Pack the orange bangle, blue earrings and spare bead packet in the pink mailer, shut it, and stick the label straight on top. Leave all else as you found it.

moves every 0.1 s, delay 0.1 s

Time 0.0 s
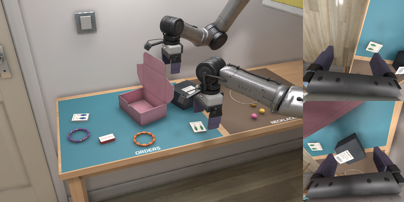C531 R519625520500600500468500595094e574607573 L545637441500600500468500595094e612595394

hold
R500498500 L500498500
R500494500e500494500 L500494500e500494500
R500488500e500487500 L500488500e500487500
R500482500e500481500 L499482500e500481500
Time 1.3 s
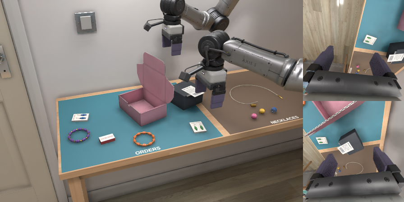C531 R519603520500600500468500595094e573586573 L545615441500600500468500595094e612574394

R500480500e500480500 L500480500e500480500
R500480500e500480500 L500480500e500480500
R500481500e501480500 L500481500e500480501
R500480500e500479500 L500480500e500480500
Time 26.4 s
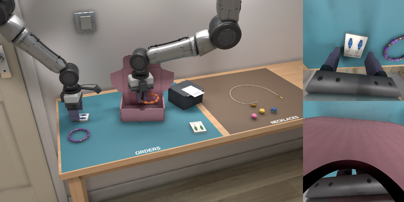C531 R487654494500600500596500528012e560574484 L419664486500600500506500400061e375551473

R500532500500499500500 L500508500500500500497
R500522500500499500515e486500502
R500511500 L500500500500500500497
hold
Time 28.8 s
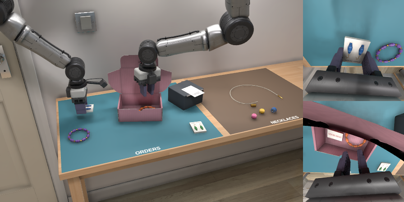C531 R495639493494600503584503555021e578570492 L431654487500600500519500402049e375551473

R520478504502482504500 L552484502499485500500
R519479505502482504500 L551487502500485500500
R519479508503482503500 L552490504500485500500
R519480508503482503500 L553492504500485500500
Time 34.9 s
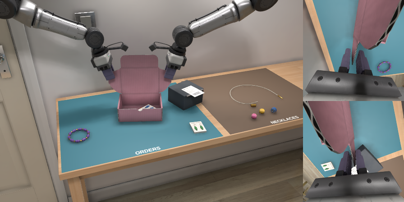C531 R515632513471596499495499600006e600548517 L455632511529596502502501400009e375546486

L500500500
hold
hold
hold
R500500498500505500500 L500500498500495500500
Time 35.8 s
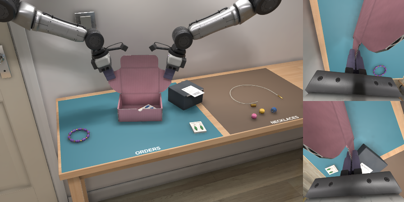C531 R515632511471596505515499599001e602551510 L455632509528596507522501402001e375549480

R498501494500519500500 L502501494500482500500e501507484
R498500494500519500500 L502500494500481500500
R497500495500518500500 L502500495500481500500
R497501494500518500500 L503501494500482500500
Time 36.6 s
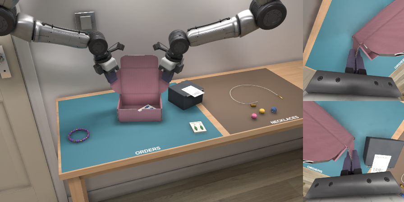C531 R513632506478596520566499575001e600560493 L458632504521595522571501429001e379556464

R496500495501518500500 L505500495501481500500
R496500495501518500500 L505500495500482500500
R495500497501519500500 L505501497501482500500
R494501496501519500500 L505501497501482500500
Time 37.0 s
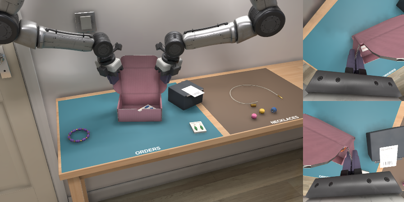C531 R511632504485595527584499554001e596565485 L460632502514595528588501452001e385560456

R494501495501518501500 L505501496501482500500e513508486
R494501496502518501500 L506501497502482499500
R494501496503518501500e487507484 L506502497503482499500
R494502495504518501500 L506502495504482499500
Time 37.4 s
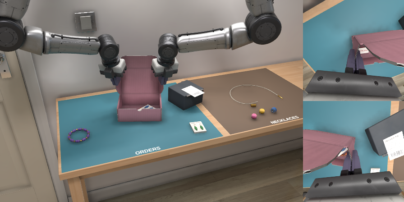C531 R509633502492594533596499528001e591568477 L463633501506594534598501478001e391563449

R494503496506517501500 L506503495506483499500
R495504493509514502500 L505504494509486499500
R497506491512511502500 L504506492512489499500
R498507490515507502500 L503508491515493499500
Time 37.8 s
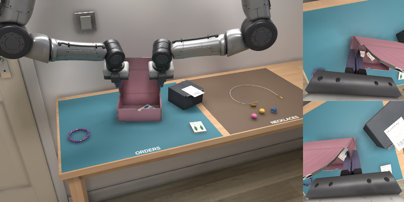C531 R507634500498589546600499506001e585571467 L465634498499588547600500501001e399565438

R499509489517503501500e493502484 L502509490517496500500e509499479
R499510489518502501500e492502487 L501510490518498500500
R499511490518501501500 L500511491518499501500
R500512491518500501500 L500511491518500501500
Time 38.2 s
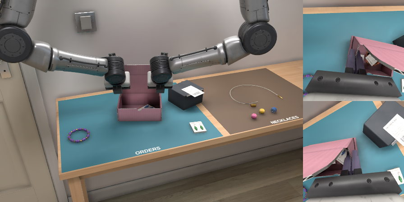C531 R506638495499573569600500501001e581572461 L465638494498572569600499505001e403565430

R500512491518500501500 L500512493518500501500
R500513492518500500500 L500512494518499501500
R500513493517499500500 L500512495517499501500
R500512495514499501500 L500511496514500501500
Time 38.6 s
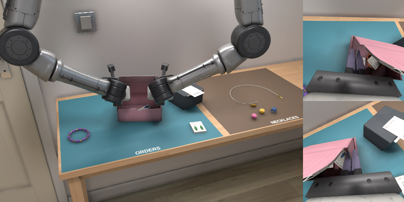C531 R506644492498550586600501502001e574573457 L465644491497550586600498504001e410567428

R500509497511500501515 L501508498511500501500
R500505498 L500505500
R500502499501500500500
hold
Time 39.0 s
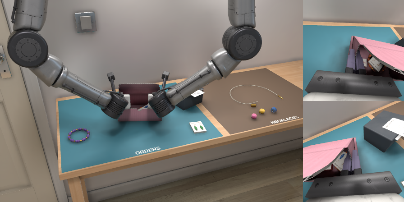C531 R506646492498541591600501502001e569574456 L465646490497540591600499504001e413568430

hold
L500500500
L500500500500500500500
hold
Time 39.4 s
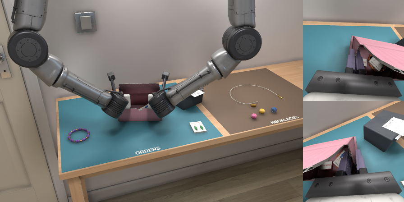C531 R506646491498541591600501502016e569574456 L466646490497541591600499504001e413568430

hold
R500494487
R500488475499500500524
R496482469493500500500e512496486
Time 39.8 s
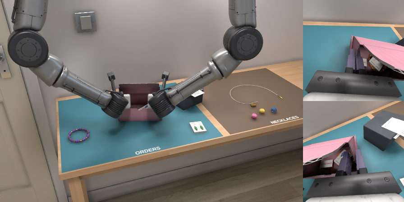C531 R506644488498541591600501502016e570574455 L466646490497541591600499504001e413568430

R491478472487500499500e514495488
R488476477484500499500
R489476481483499499500
R489475487482499500500
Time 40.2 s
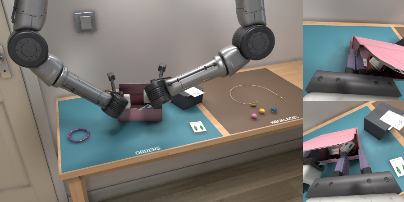C531 R502633475498561579600500502036e577571448 L466646490497541591600499504001e413568430

R489476491482500500500
R486477496482500499500
R484478500482500499500
R481481508483500500500e488505506
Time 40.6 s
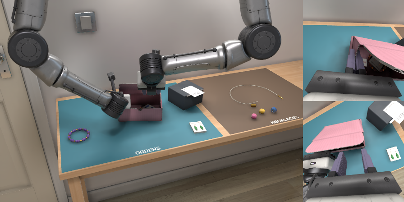C531 R496623473499581559600500503040e577570445 L466646490497541591600499504001e413568430

R480486513484500500500 L500500500500500500517
R485497515489500499500
R492507511494500499500
R497507507498500500500
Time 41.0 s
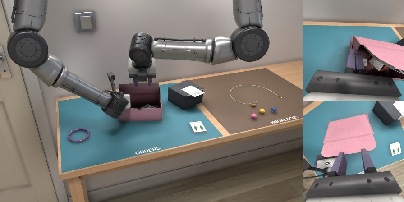C531 R490621478499590544600499503040e571572449 L466646490497541591600499504001e413568430

L500499498
L500494486
L497488475498500500540
L487486476491500500540e476485483
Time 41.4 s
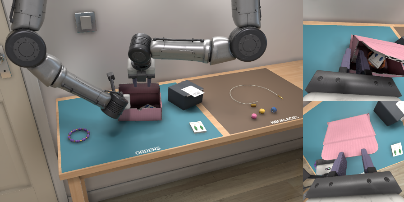C531 R490621479499590544600500503040e571573449 L465643485497542591600499504026e411566426

L477486486485500500540e465481486
L474487495482500500534e465481491
L478489498481500499500
L482491503481500499500
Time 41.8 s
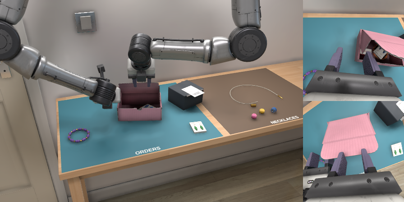C531 R489621479499590544600500503040e571572449 L455638480497564577600499504062e396558422

L484492507482500500500
L487493510482500500500
L489495512481500499500e481497522
L493496514481500499500e484500527
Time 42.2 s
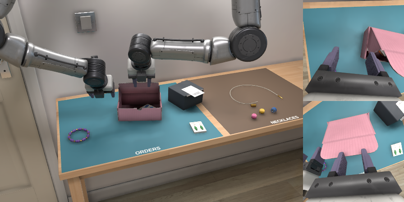C531 R490622479499590544600500503040e571572449 L449635484498583556600500504069e387555427

L496497517481500500500e489503529
L500498518481500500500e495506531
L503499520481500499500
L505501520481500499500
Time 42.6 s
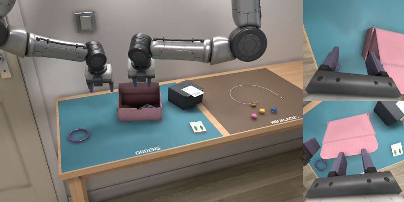C531 R490621479499590544600500503040e571572449 L449634492499595530600500504069e384557441

L508502521481500499500
L511502521481500499500
L514503521481500500500
L516505521481500500500
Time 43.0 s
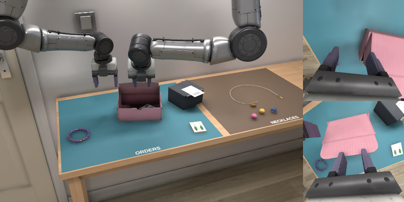C531 R489621479499590544600500503040e571572449 L453635502500600502600500504069e390563455

L519505520481500499500
L521506518481500499500
L524508516481501500500
L527509515481501500500
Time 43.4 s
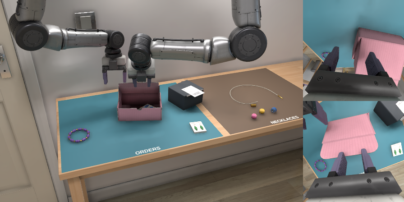C531 R489621479499590544600500503040e571572449 L462638510501596474600500503069e403569470

L528509513482500499500
L530509510482500499500
L532511506481500500500
L534513503482500500500
